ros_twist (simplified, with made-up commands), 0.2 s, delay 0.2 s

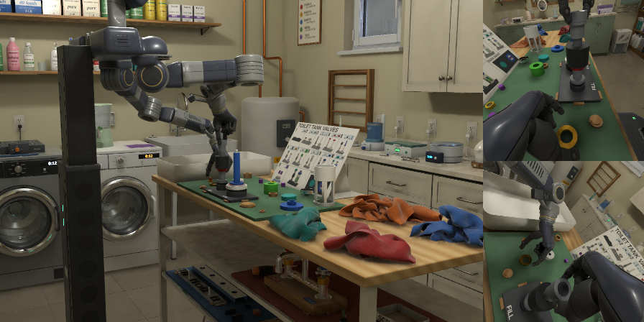R 441 43 218, 1 1 -100, 77 64 1, 18, tips 14 25 124, 15 69 125, 6 45 62, -11 42 56, -22 42 51. L 475 188 61, -47 -16 -87, -33 94 0, 42, tips 15 -8 124, 15 -86 126, 6 -43 74, -10 -40 66, -21 -39 60. Base. Camera -468 -1840 451, 46 87 -15, 88 -47 0

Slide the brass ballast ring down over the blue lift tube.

right_twist: {linear: {x: 0.000, y: 0.000, z: 0.011}, angular: {x: 0.00, y: 0.00, z: 0.00}}
right_gripper: {position: 0.003}
right_thumb: {thumb_x: -0.001, thumb_y: -0.017, thumb_z: 0.011}
right_index: {index_x: -0.006, index_y: 0.018, index_z: 0.011}
right_middle: {middle_x: 0.000, middle_y: 0.000, middle_z: 0.000}
right_ring: {ring_x: 0.000, ring_y: 0.000, ring_z: 0.000}
right_little: {little_x: 0.000, little_y: 0.000, little_z: 0.000}
left_twist: {linear: {x: 0.000, y: 0.001, z: -0.032}, angular: {x: 0.00, y: 0.00, z: 0.00}}
left_gripper: {position: 0.041}
left_thumb: {thumb_x: 0.000, thumb_y: -0.011, thumb_z: 0.000}
left_index: {index_x: -0.001, index_y: 0.007, index_z: 0.000}
left_middle: {middle_x: 0.000, middle_y: 0.000, middle_z: 0.000}
left_ring: {ring_x: 0.000, ring_y: 0.000, ring_z: 0.000}
left_little: {little_x: 0.000, little_y: 0.000, little_z: 0.000}
cmd_vel: {linear: {x: 0.000, y: 0.000}, angular: {z: 0.00}}
